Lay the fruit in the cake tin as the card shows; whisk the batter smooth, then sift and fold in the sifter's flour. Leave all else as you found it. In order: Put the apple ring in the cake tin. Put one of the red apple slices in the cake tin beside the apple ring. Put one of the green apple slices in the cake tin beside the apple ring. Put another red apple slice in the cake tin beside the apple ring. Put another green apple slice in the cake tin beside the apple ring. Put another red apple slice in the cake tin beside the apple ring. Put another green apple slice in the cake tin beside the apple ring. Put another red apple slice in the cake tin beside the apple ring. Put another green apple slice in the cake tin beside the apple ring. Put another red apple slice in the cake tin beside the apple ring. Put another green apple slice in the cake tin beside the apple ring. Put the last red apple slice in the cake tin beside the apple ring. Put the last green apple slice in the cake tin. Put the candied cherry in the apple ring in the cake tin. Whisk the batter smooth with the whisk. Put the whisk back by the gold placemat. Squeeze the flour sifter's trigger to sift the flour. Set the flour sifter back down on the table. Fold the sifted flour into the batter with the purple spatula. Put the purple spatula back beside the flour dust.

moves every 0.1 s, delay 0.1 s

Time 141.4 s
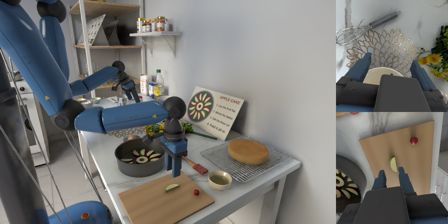C519 R503610389499600500549501413032e423555386 L445591548531592524561500421094e366560487

hold
hold
R500516500
R500532500500501499500
R500533500
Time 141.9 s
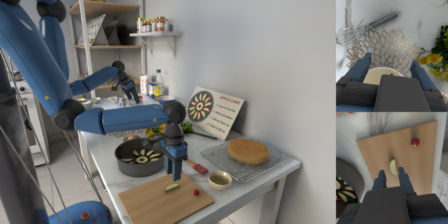C519 R503615389500600500550500413032e423555386 L444591548531592524561500421094e366560487

R500525500500500500497
R500514500
hold
hold
hold
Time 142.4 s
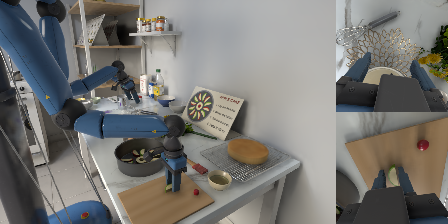C519 R503625389500600500549500413029e424555386 L444591548531592524561500421094e366560487

R500499500500500500497
hold
R500500500500500500497
R500500500
R500500500500500500497
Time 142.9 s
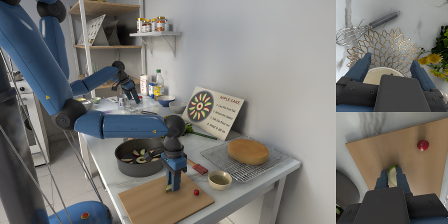C519 R503625389500600500549500413023e424555386 L444591548531592524561500421094e366560487

hold
R500499500500500500497
hold
R500500500
R500498500500500500497
R500487500
R499474501500499500500
